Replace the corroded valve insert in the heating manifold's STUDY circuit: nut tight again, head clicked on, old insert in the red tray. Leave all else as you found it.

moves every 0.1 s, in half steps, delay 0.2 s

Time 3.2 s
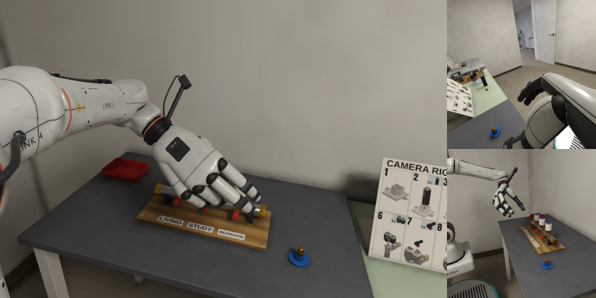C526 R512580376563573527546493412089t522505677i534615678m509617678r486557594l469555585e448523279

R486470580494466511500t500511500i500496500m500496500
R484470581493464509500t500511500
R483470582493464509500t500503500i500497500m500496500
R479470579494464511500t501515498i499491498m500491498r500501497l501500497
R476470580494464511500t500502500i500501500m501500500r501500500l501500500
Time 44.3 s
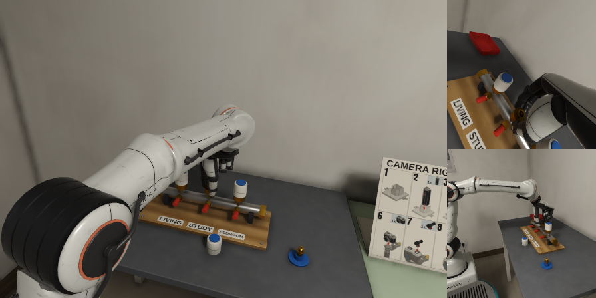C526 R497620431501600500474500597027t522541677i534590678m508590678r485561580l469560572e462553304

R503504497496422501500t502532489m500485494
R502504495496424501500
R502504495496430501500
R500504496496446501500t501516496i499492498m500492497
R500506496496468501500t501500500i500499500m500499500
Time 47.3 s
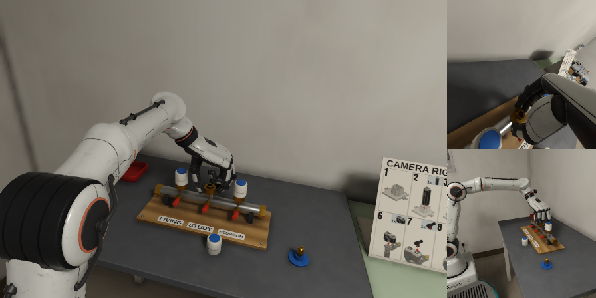C526 R497620431500600501596500527033t520538677i533591679m509594678r486557594l470556584e453554310

R500500496500426500500t503540487i497480493m499484493r500500496l501500496
R500500496503426501500t504545482i496476491m499481491r500500496
R500500496503434501500t504542484m499482492r500500496l501501496
R502500495502440499500t503540485r500500496l501501496
R503500497502444499500t502538486i496477492m499483493r500501496
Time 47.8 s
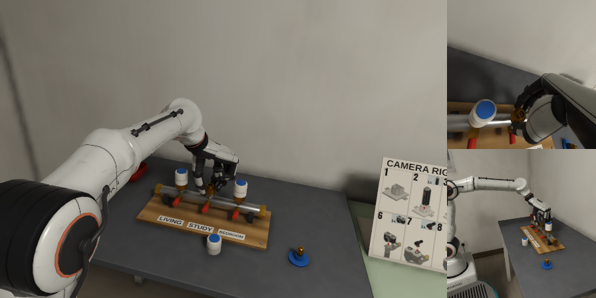C526 R497620431500600498566501575027t522541677i534590679m509590678r486557590l470556581e453550299

R503500497503446501500t502535488i496479493m500485494r500501496l500501497
R503500497503446501500t501533489i497480493m500486494r500501496l500501497
R503500497501444502500t501530490i497481494m500487495r500501496l500501497
R503500497501444502500t500529491i497482494m500488495r500501497l500501497
R503502497501440502500t500528491r500501497
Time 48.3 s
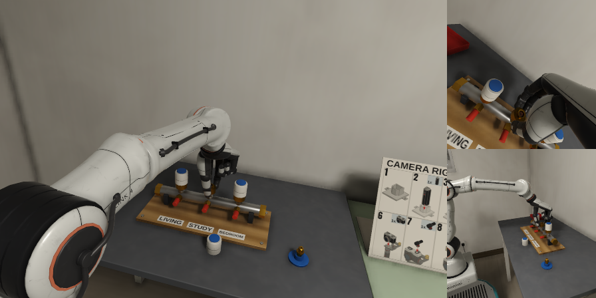C526 R497620431501600499517501599027t522541677i534590679m508590678r486557584l470558576e456550298

R503502497501438502500t500527491r499502498l500501498
R503502497499432503500i497483495
R503502497498428501500t500528491i497482494r499502499
R503502497498426501500t500530491m500487495r500502499
R502502495498424501500t500531490i496481494
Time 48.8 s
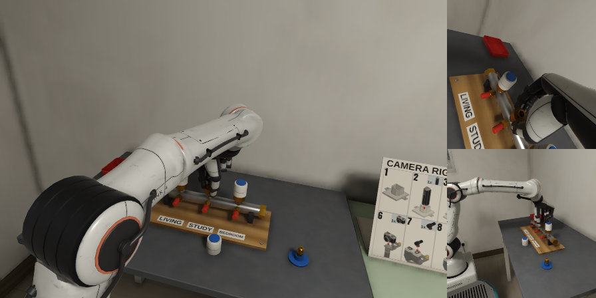C526 R497620431501600500458500591027t522541676i535590679m508590678r486559580l469559572e465554308

R502504495496426501500
R502504495496432501500t500527491i496483494m500488495
R500504496496450501500t500512497i499492498m500494498
R500504496496472501500t501500500i501500500m500499500
R500504496496502501500t500499500i501501500m500501500
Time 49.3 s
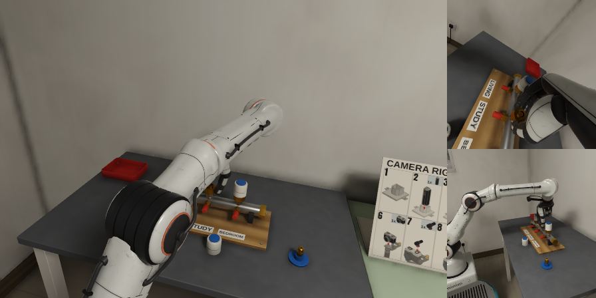C526 R497619431501600502410500543027t521541676i534590679m508590678r486561579l469559572e477568328

R500504496496534501500t500498500i500502500m500501500
R500504496498558501500t500498500i499502500m500502500
R501502497502570499500t500496500i499503500m500503500
R500498496504576499500t500497500i499505499m500503499r500498506l501498505
R500496496504580499500t500499500i499503499r500498505l500498505
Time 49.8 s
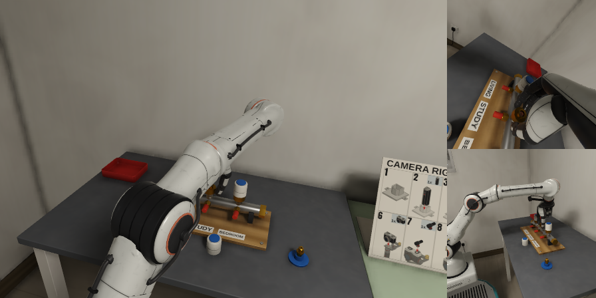C526 R497620431500600499415500553033t521539677i535593679m508593679r486561579l469559572e476566326

R499498496504578499500m501500500r500497510l501497509
R499498496506574498500i499499500r500499506l500499505
R499498496506568498500r500500505l500500504
R499496498504564499500i500499500r500500503l501500502
R499498498504560499500r500500503l501500502
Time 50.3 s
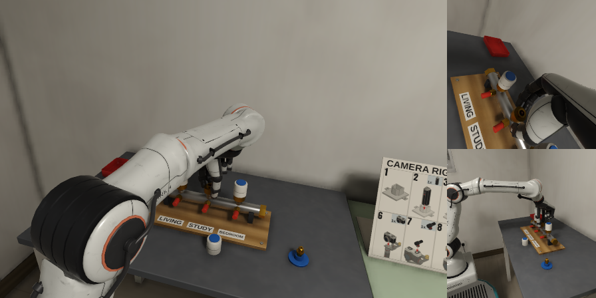C526 R497620431499600498472502596038t521537677i534597678m509596678r486558589l469556580e463553306

R497498499503556497500l501500502
R497498497503554497500r500499502l500500502
R499498498501556497500
R499500498501556497500
R497500499499558498500l501499501
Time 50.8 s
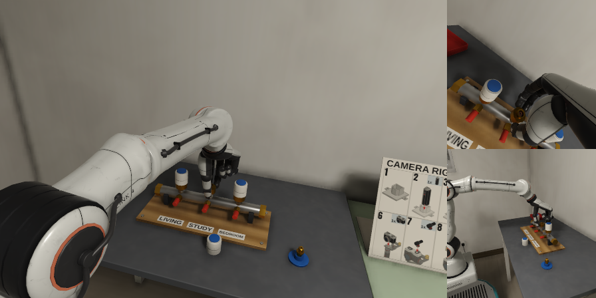C526 R497620430499600499528501596037t521537677i534596678m509595678r486558593l470556583e456550297

R499500498500564500500
R500500500499570498500
R500500500499580498500
R499500498499580498500t500504500i500497500m500496500
R499502498499556498500t500505500i500495500m500494500
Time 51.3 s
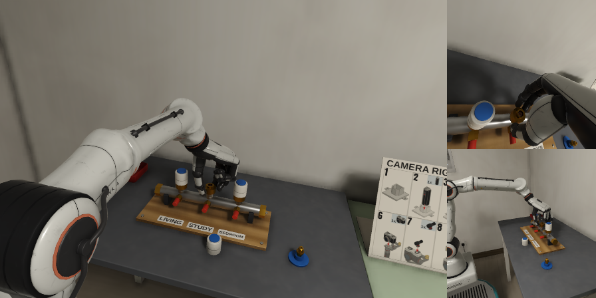C526 R497620430499600500578501563037t521537677i534596678m509595678r486557594l470555585e453551301

R499502498497528499500t500505500i500495500m500494500
R501502497497510499500t501500500i500495500m500495500
R501502497t502510498i499496499m499495498l500500499
Rt503527491i498488496m499488494r500501497l500501497
R499502498t505543484i497482493m499481491r500500496l501500496
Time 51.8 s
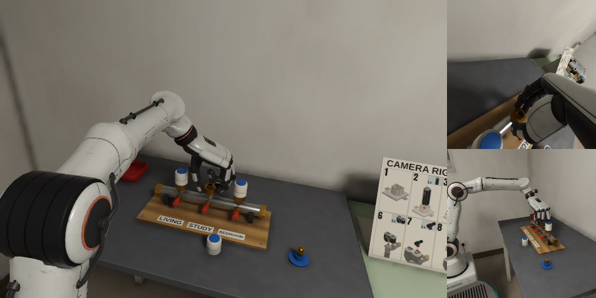C526 R497620431500600500597500524031t520539677i534591678m509590679r486557594l470555585e453554311

Rt505543483i497480493m499481491r500500496l501501496
Rt506544483i497479493m499479491r500500496l501501496
R501500497500482500500r500500496l501501496
R501500497500454500500t505543483m499480491r500500496
R501500497500436500500t505540485i496481494m500481492r499501496l500501497
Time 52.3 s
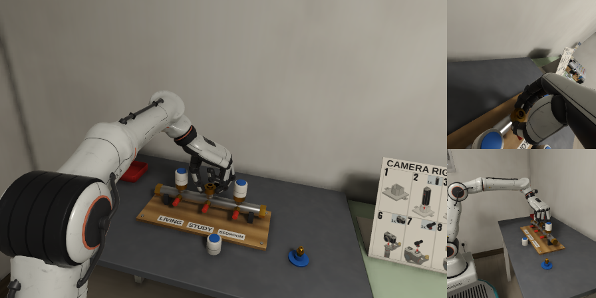C526 R497620431500600500597500524026t520541676i534590678m508589678r486557589l470556580e453554311

R501500497502428499500t504537486i496483494m500483492r499501496l500501497
R501500497502428499500t503534488i497484495m500484493r500501496l500501497
R501500497503434501500t503533489i497484495m499485494r500501497l500501497
R503500497503438501500t503532489i498485495
R503500497503442501500r499502498l500501498
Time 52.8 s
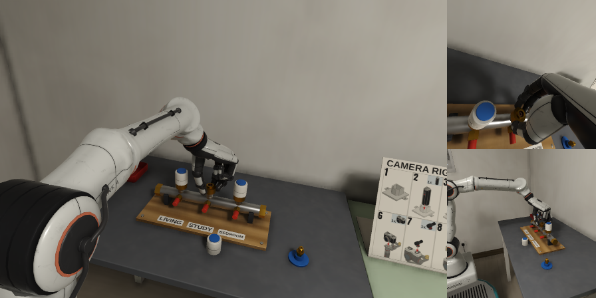C526 R497620431501600498568501573027t521541676i534590678m509589678r486558583l470558575e453550300

R503500497503446501500t502531490m500486494l500501499
R503500497503446501500
R501502497501446502500t502532489m500485493r500502499
R501502497501444502500
R503502497501442502500
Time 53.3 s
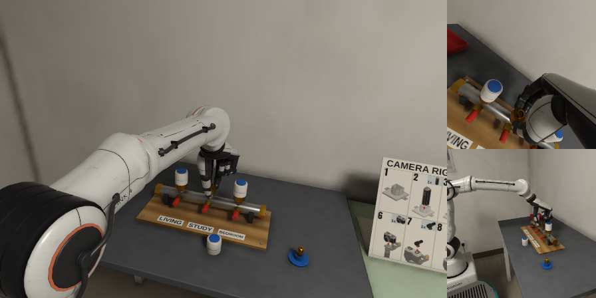C526 R497620431501600499519500598027t521541676i534590678m508589678r486560580l469559572e456550298

R502502495500438500500t502535488i497483495m500484493
R500502496498434501500
R501504497496430501500
R501504497497426503500
R502504495497424503500
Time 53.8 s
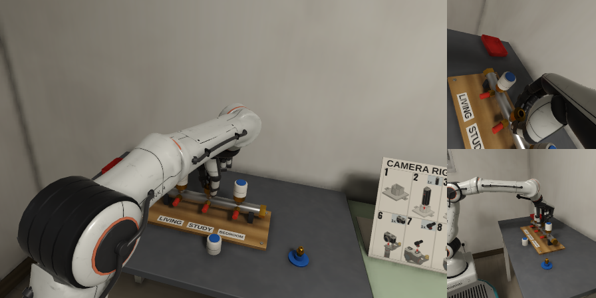C526 R497619431502600500461500592026t521542676i534591678m508589678r486561579l469560572e464554307

R500504496496426501500t502533488
R500504496496432501500
R500504494496446501500t501519495i498490497m500491496
R500506494496466501500t500502500i500499500m500499500
R500506494496494500500t500499500i500501500m500501500
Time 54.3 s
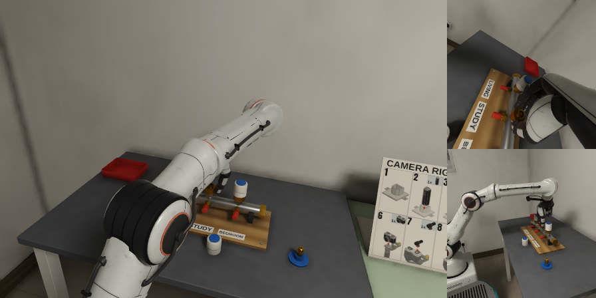C526 R497619431501600502411500545027t521542676i534591678m508589678r486561579l469560572e477568327

R500504496496526500500t500499500i500502500m500501500
R500504496498550501500t500498500i500502500m500501500
R500502496500566500500t501498500i500502500m500502500
R500500496502576499500t501496499i500503499m500502499
R500500496504580499500t500497500m500502499
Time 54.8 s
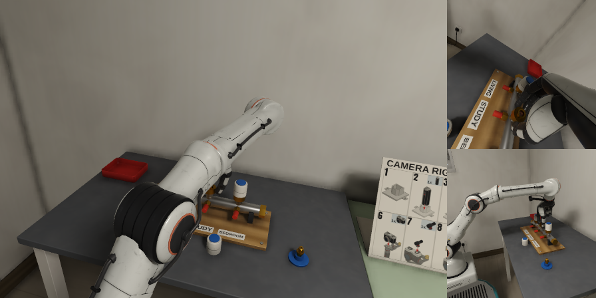C526 R497620431500600499413500550032t521540677i535594678m508593679r486561579l469560572e477567327

R498498494506578498500t500499500i500501500
R496498495506574498500
R497498497504570499500r500498503l501498503
R499498498504564499500i499499500r500499505l501497504
R499498498504560499500m501500500r500495507l501497508
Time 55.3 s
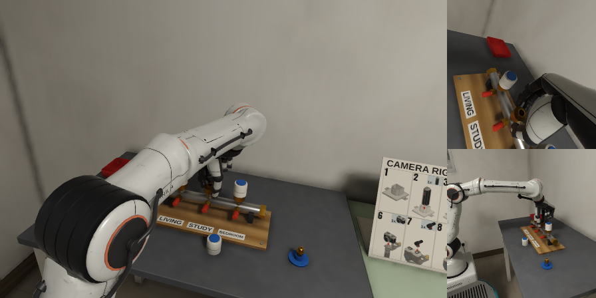C526 R497620430500600498468501595038t521537676i535596678m508596678r486561579l469560572e464554307

R499498496504558499500r500498508l500499505
R497500497503556497500r500500506l500499504
R497500497501556497500r500501505l500500502
R497498499501556497500r500500503l501500502
R499500498500558500500r500500503l501500502
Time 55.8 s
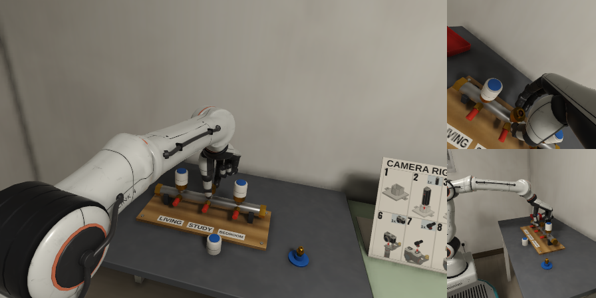C526 R497620430499600499526501597037t521537676i534596678m509596678r486557589l469556580e456550298

R499500498500562500500r500500502l501500502
R499500498499566498500l500500502
R498500501499576498500l500500502
R500502500499584498500t500501500i500498500m500499500
R499502498497566499500t500504500i500495500m500495500
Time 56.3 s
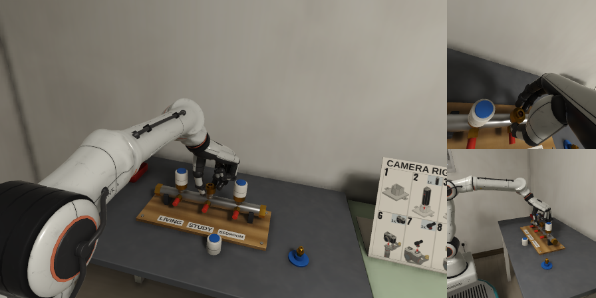C526 R497620430499600500575501567037t521537676i534596678m509596678r486558593l470556583e453550300

R499502498497534499500t500500501
R499502498497490499500t500499500i500495500m500495500
R501502497497452499500i500495500m500495500
R500500496499434498500t501515497i499494499m500494498r500500499l501500499
R499500496500426500500t503532490i498487495m499488494r500500496l501500496
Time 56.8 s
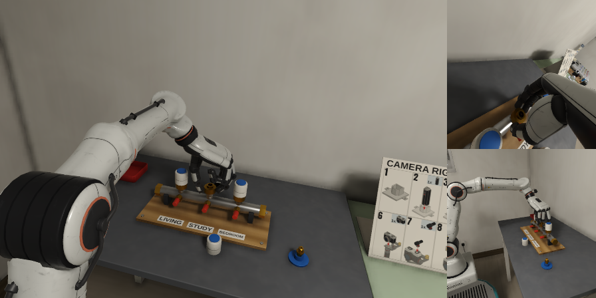C526 R497620431500600500595500531033t521537677i534591678m509591678r486558594l470556584e453553309

R499502496500428500500t505546483i496479492m499481491
R499500496503434501500i496477491m499480490r500500496l501501496
R501500497503438501500t505543483i496476492m499480491r500500496l501501496
R501500497503444501500r499500496
R500500496503446501500t505542484i497477492r499501496l500501497
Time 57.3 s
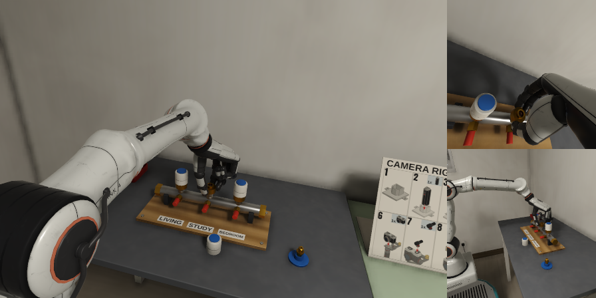C526 R497620430501600498556501583027t521541676i534591678m509589677r486557590l470556580e454550298

R501500497503446501500t504540485m500481492r500501496l500501497
R499500498501446502500t504538486i496478492m500483492r500501496l500501497
R499500496501444502500t504536487i496479493m500484493r500501496l500501497
R499502496501442502500t504535488i496480493m499485493l500501497
R500502496499438503500t504534488r499502498
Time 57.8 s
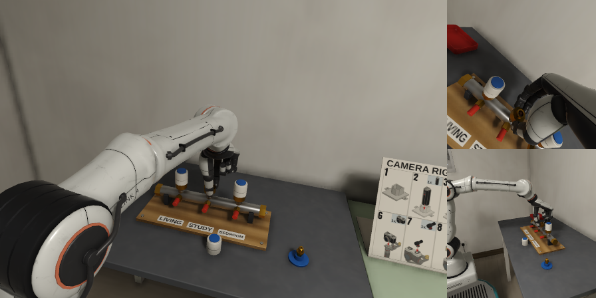C526 R497620431501600499506501600027t521541676i535591678m509588677r486558583l470558575e457551299

R500502496499432503500t504533489m499485494r499502498
R500502496498430501500
R500502496496426501500m500485494r500502499
R500504496496422501500
R500504494496426501500
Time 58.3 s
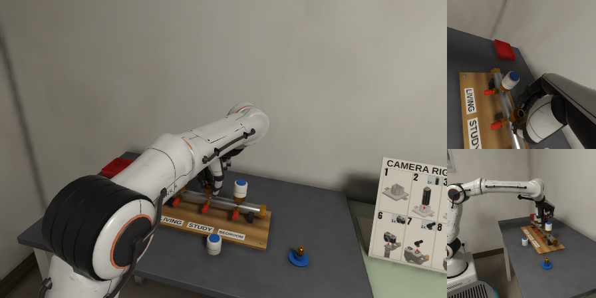C526 R497619431502600501446500584027t521541676i534591678m508589677r485560580l469559572e467556312

R500504494496436501500t504532489i497481494m500486494
R500504494496450501500t502516496i499491497m500493497
R500504494496472500500t501500500i500501500m500499500
R500504494496502500500t500499500m500501500
R500504494496532501500t500498500i500501500m500501500
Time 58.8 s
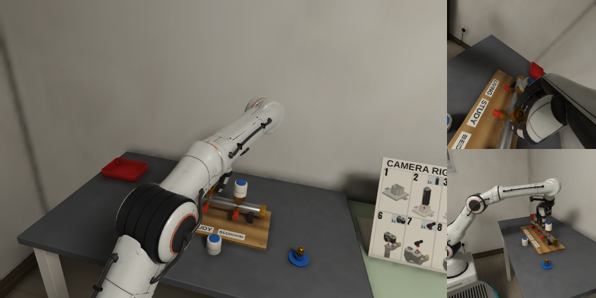C526 R497619431500600502408499539027t520541676i534591678m508589677r486561580l469559572e479571331

R502504493498554501500t501498500i500502500m500502500
R500502496500566500500t501497500i500503500m500502500
R500500496502570499500i499503500m500502499
R500500496504576499500i500501500
R500498496504576499500
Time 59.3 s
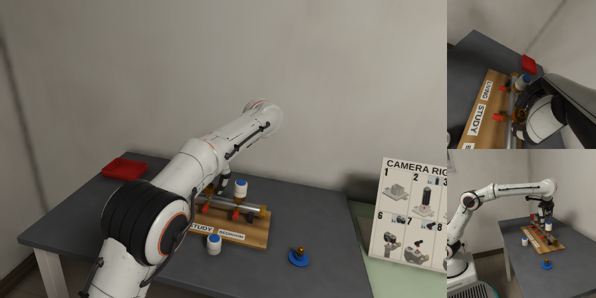C526 R497620431500600499421500562034t520538676i534595678m508593678r486561580l469559572e474564323

R499498496504572499500
R499498498504566499500r500499502l500499502
R499498498505562496500l499500503
R499498498503558497500m501501501r500499502l499499504
R499498498503556497500t501501500r501496506l500499503
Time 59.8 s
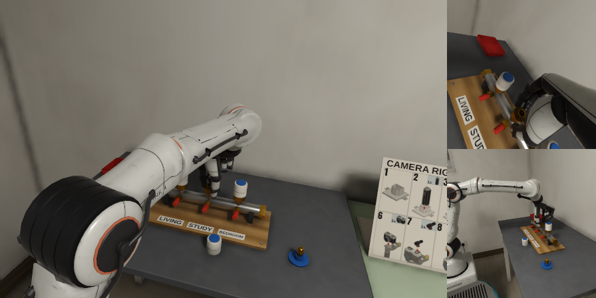C526 R497620430499600498478501598037t520536676i534596678m508594677r486561580l469559572e462553305

R499500498503554497500r500495506l502497507
R499498498501550497500i499500500r500498509
R499498498502550499500l501500504
R499500498502552499500i500499500m500499500r500501505l501500504
R499500498501542497500t500504500i500495500m500495500r500500503
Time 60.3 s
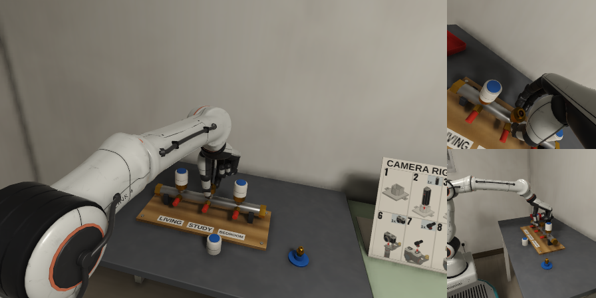C526 R497620430499600499530501595037t521537676i534596678m509595678r486556588l469556581e456550298

R500498500501528497500i500495500
R500498500501514497500t500504500i500494500m500495500
R499500498t501500500i500498500m500499500
Rt502518495i499491497m500492496r500501498l500500498
Rt504534488i497483494m499485493r500500496l500500496
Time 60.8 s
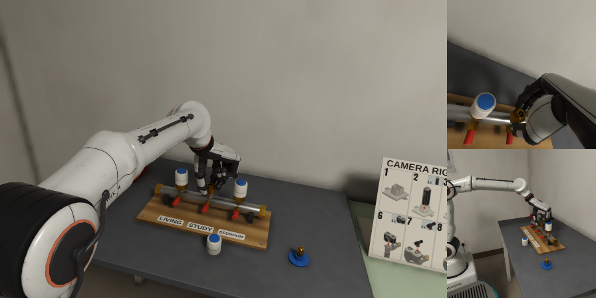C526 R497620431499600500559500581031t521539677i534592679m509591678r486557594l470556584e454550297

Rt505544483i496478492m499480491r500500496l501500496
Rr500500496l501501496
R501498497500496500500t506543483i497478492m500480491r500500496l501501496
R501500497500474500500t505536487i498481494m500484493r500500496
R501500497500452500500t503529490i498484495m500487495r499501496l500501497
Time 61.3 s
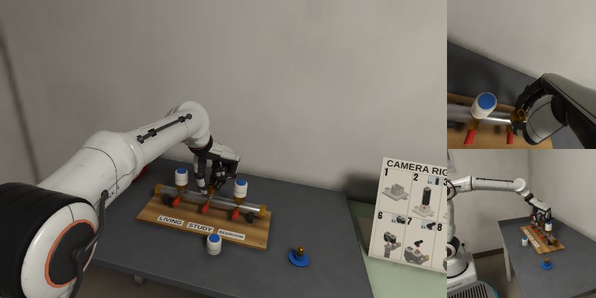C526 R497620430500600500559500581027t521542676i533591678m508589677r486557589l470556580e454550297

R501500497500446500500t504532489i497483495m499485494r499501496l500501497
R501500497500450500500t504535487i496482494m499484493r499501496l500501497
R501500497500450500500t504538485i496480493m499482492r500501496l500501497
R501500497501448502500t504538486
R501500497501446502500m500483493r500502498l500501498
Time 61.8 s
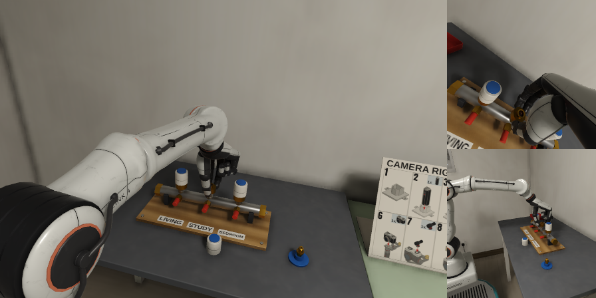C526 R497620431501600499524501597027t522542676i534591678m508589677r486557583l469558575e456550298

R501502497501442502500t504537486
R500502496499438503500r499502499
R500502496498434501500
R500502496498430501500t503536487i497480494r499502499
R500504496496426501500
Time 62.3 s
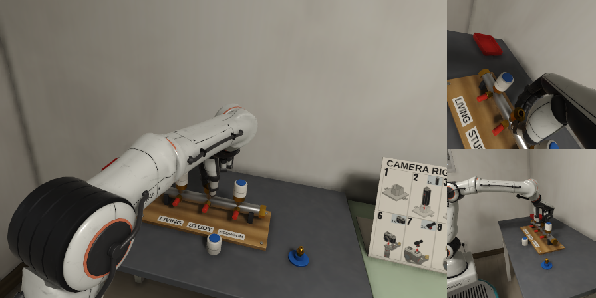C526 R497619431501600500469500595027t522542676i534591678m509589677r486559580l469559572e463553305

R500504496496428501500
R500504496494432502500t503534488i497481494m499484494
R500506496494442502500
R500506496494456502500t503533489i497482494
R500504494496474501500t503532489m499485493
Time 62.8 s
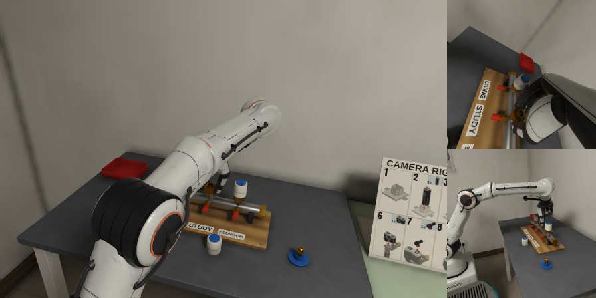C526 R497619431501600502416500554027t521542676i534591678m509590678r485561579l469559572e475564324

R500500494496490501500t503531489
R500498494
R500498494
R500498494t504533488i496481493m500484493
hold
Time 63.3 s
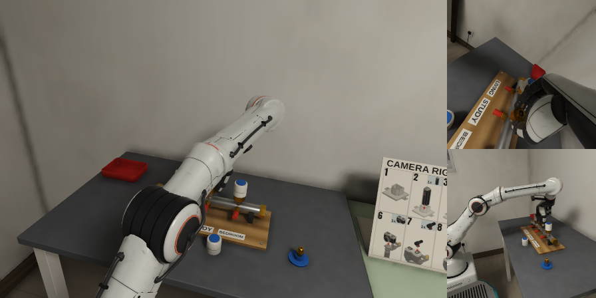C526 R497618431500600501406500534027t521542676i535591678m508590678r485561579l469559572e479573332

hold
R499486492t504535487i497480493m500483493
R496470491
R490466487t503534488m500484493
R486476480t502527491i497484495m500487495r500501499
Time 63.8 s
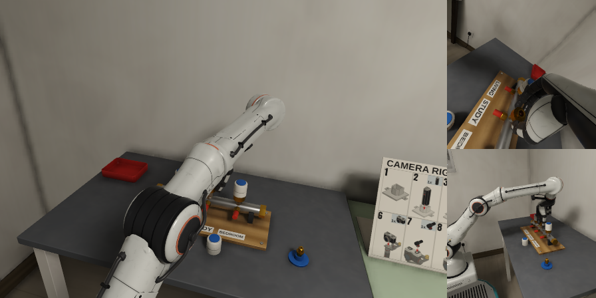C526 R497617431500600500406500534027t522542676i534591678m508589678r485561579l469559572e480573333

R478488466t503529491i497483495
R469504454t504535487i497481493m499484493
R461518444t504536487i497480494m499483493
R456528438i497480493
R453536435t504537486
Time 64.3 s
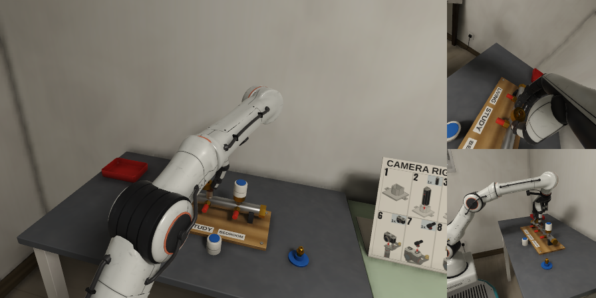C526 R493612424500600500406500535027t521542676i534591678m509590678r485562579l469559572e475566326

R452548431
R452560431
R456568436
R464572445
R477564464
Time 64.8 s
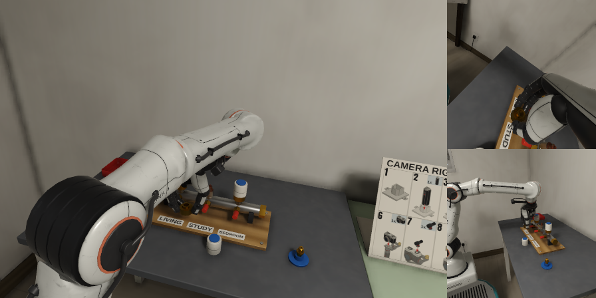C526 R480624406501600501406500535026t521542676i535591678m509589678r485562579l469559572e463553305

R488550481t504536487
R496538491
R500526496
R501512497t504535487
hold
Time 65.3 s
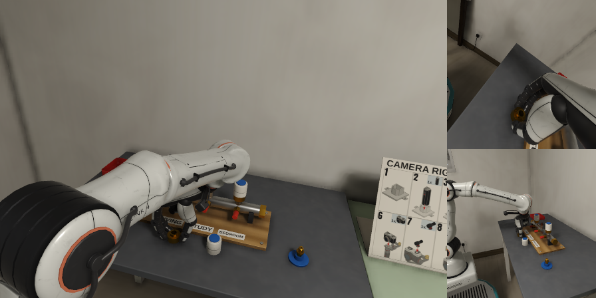C526 R474639398500600500406500535026t521542676i535591678m509589678r485562579l469559572e459551299

R501510497
hold
Rt502524493i497488497m500490496
Rt500506499i499497499m500497499
R501508497t500499500i500501500m500501500
Rt500499500i500502500m500501500
Rt500498500i500502500m500502500
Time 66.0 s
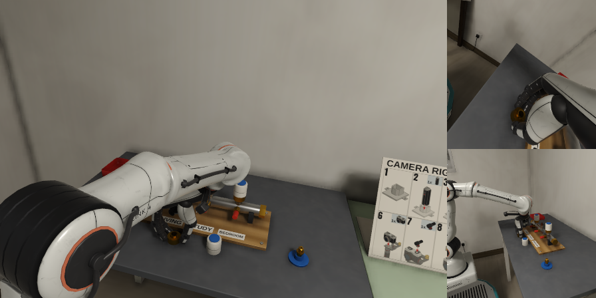C526 R474640398500600500406500535028t521541676i534591678m509590678r485562579l469559572e459551299

Rt500498500i500503500m500502500
R501502497t500495500i500506500m500506500r500499502l500499502
R501486497i500507501m500507500r501495505l501496504
R502466499502502499500t501500500i499502501m501500500r500496515l501496512
R505450502502510499500t502520496i498490498m500489497r500498510l502498509
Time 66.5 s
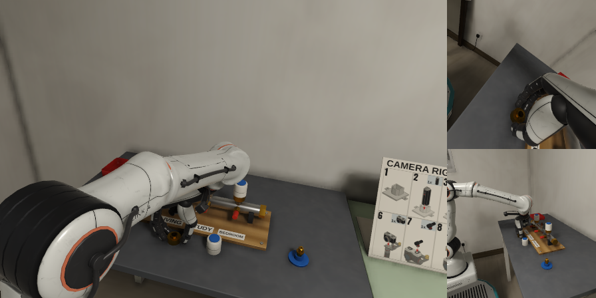C526 R474640398500600500406500535037t521537676i534595677m509595678r486561580l468559573e459551299

R510446509504520500500t500500501i499499500m500499500r500500507l501500506
R519442522507528502500t499501501i500497500m500498500r500500503l501501503
R530442533507532502500t499496502i501499501m500500501l500500502
R536448542506534500500
R538454547508534499500t501508498i500497499m500497499r500500499
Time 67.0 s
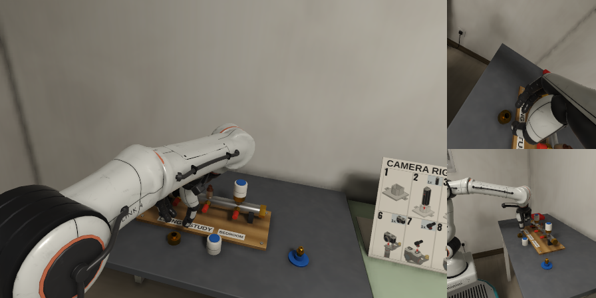C526 R477625403500600503414498550031t521540677i533594678m509593677r486557593l470556584e457550295

R540460553510534498500t502524493i498490497m499490496r500500496l501501497
R543464554511536500500t500501500i499500500m500501500r500501500l501500500
R545470555511536500500t500505499i500497500m500498500r500501499l500500498
R545478555510534498500t499486504i501505502m501506503r500500502l500499502
R542492552510530498500l500500501
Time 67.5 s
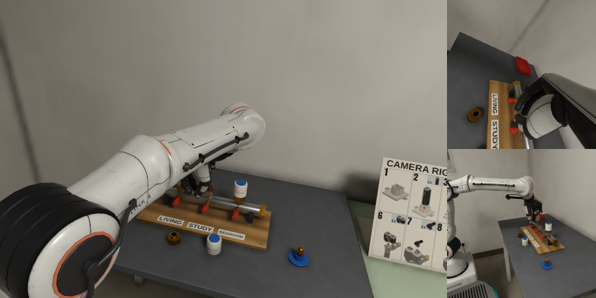C526 R488613417501600508435495576011t522554674i532586677m508586676r486557592l470556583e459551297

R534504543508526499500
R522518528507520497500r500500501
R510532513506514498500
R503536503
R501532497
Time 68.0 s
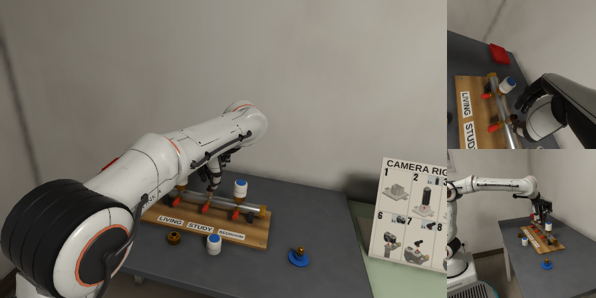C526 R497614430504599512455491589024t522544677i533589678m509590678r486557594l470555585e461552302

R500520496
hold
R499502498502500499500
hold
hold
